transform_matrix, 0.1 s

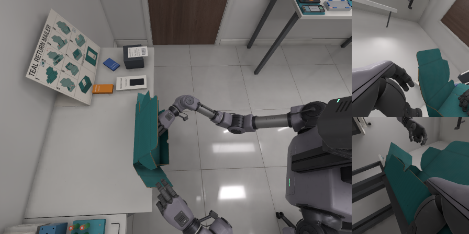R 697 -18 783, 56 58 -58, -5 73 68, 96, tips 16 -8 123, 26 105 124, 5 107 125, -16 107 122, -39 101 104. L 551 225 990, 70 -45 -56, -52 23 -82, 45, tips 15 -17 124, 23 -77 125, 5 -77 126, -11 -40 66, -27 -38 60. Base. Camera 528 241 1667, 9 -39 -91, -95 -30 3
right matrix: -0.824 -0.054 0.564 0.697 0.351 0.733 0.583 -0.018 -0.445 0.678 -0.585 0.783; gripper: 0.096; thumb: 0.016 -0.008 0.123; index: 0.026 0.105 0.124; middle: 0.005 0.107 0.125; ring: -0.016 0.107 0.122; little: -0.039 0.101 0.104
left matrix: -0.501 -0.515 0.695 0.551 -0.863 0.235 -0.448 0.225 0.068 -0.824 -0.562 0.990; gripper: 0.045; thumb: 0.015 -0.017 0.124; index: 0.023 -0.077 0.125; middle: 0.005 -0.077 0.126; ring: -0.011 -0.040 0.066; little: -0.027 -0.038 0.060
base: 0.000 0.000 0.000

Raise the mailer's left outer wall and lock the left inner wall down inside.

right matrix: -0.843 -0.049 0.535 0.702 0.336 0.729 0.596 -0.014 -0.419 0.683 -0.598 0.771; gripper: 0.084; thumb: 0.015 -0.008 0.123; index: 0.026 0.106 0.124; middle: 0.005 0.094 0.127; ring: -0.016 0.106 0.122; little: -0.040 0.102 0.103
left matrix: -0.468 -0.581 0.666 0.561 -0.854 0.103 -0.510 0.220 0.228 -0.807 -0.544 1.007; thumb: 0.015 -0.017 0.125; index: 0.023 -0.077 0.126
